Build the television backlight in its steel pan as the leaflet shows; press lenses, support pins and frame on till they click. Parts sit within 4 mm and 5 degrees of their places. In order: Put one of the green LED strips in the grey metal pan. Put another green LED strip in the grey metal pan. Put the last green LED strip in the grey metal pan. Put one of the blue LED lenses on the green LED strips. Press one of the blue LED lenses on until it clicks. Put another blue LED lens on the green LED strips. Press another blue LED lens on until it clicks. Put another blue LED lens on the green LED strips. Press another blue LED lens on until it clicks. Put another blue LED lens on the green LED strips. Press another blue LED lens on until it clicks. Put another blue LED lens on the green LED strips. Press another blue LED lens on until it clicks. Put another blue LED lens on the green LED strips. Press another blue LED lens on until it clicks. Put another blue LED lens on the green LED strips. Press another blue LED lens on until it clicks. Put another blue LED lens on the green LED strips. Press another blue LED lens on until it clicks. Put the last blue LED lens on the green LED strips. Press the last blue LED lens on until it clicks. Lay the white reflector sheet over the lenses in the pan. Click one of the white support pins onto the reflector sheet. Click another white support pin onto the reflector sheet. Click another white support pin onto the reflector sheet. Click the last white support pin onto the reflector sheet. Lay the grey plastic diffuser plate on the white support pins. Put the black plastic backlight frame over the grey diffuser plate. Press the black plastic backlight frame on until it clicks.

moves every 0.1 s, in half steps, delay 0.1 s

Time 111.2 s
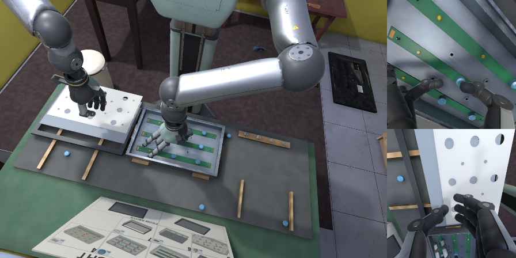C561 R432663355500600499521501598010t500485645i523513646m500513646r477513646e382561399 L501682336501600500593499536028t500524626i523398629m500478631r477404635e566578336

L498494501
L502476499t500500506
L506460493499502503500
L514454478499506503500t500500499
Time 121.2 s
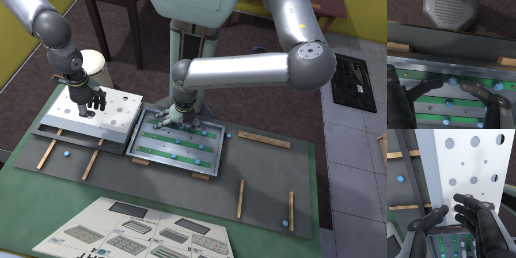C561 R432663354500600500521500598010t500485645i523513646m500513646r477513646e382560399 L507681353500600500599500484028t500524629i523398629m500478631r477402633e569575335

L478502505r500496496
L485512505r500497497
L496518502
L501520502r500496496
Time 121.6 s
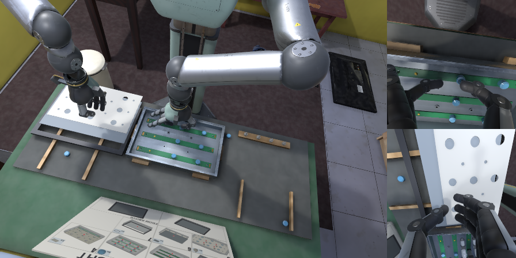C561 R432663355500600500521500598010t500485645i523513646m500513646r477513646e382560399 L504681353500600500599500484028t500524629i523398630m500478631r477400632e566576336

L501524502r500496496
L499522503t500500502
hold
Lt500500505
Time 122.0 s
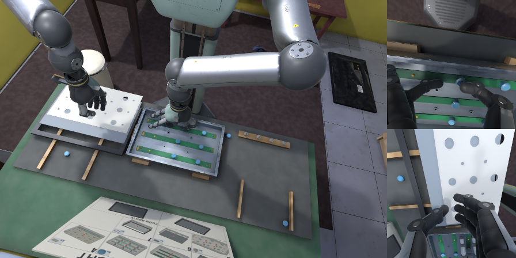C561 R432663355500600499521501598010t500485645i523513646m500513646r477513646e382560399 L504682353501600499599499484028t500523625i523398630m500478631r477400632e565577336

hold
R498500501 L497516503t500500506
R476500506 L497506503t500500507
R450502511 L499492503
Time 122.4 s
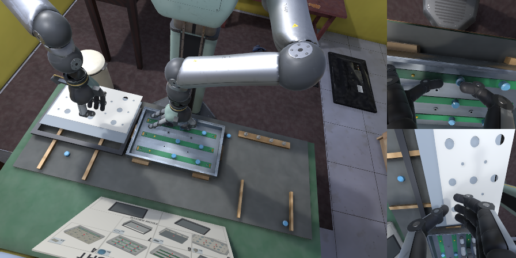C561 R431663355500600499521501598010t500485645i523513646m500513646r477513646e382561399 L504682353501600499599499484028t500523626i523398630m500478631r477400632e565577336

R426502516 L502474504t500501507e512478501
R417500520 L508458503501502502500e516460502
R430500521 L524454500501512502500t500500499e530462504
R449500514 L543462498500526500500t500499496e546466504
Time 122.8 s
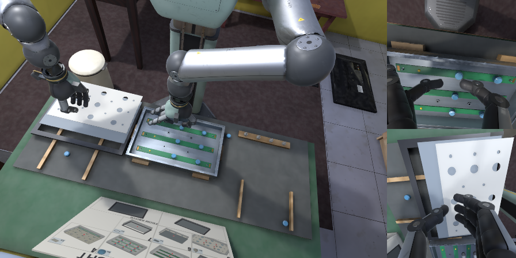C561 R413663358500600499521501598010t500485645i523513646m500513646r477513646e374563414 L506674353500600500598500480029t500524633i523398630m500478631r477400632e569570336

R475502507 L553480496500542500500e553474505
L557494494500552500500e553480507
L564502495500554500500e557486509
L568502496500554500500
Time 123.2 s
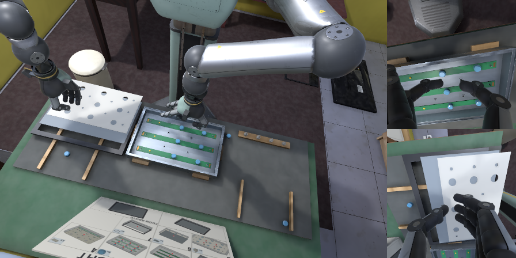C561 R410663359500600500521500598010t500485645i523513646m500513646r477513646e373564416 L516671352500600500587500451027t500523629i523398630m500478631r477400632e578566337

R502500504 L571502497500556500500
L571504497500556500500
L570504495502556499500
L570504495501556497500
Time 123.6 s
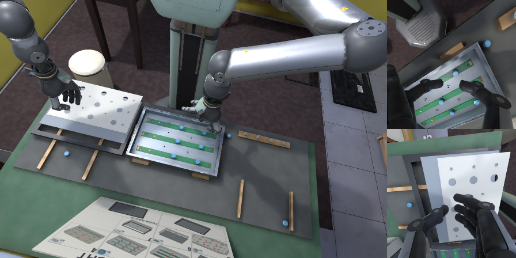C561 R410663359500600500521500598010t500485645i523513646m500513646r477513646e373563417 L533672351500600500555500416027t500523629i523398630m500478631r477400632e597564341

L570502495499556498500
L570502495500558500500e577508535
L569502497500556500500e575514539
L566504496500550500500
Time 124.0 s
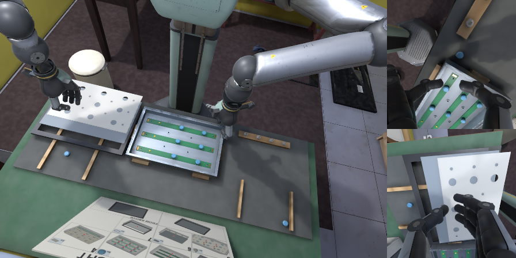C561 R410663359500600500521500598010t500485645i523513646m500513646r477513646e373563417 L546672349500600500520500402027t500523629i523398630m500478631r477400632e609565347

L547510496500536500500
L526514499499522498500
L510510502
hold
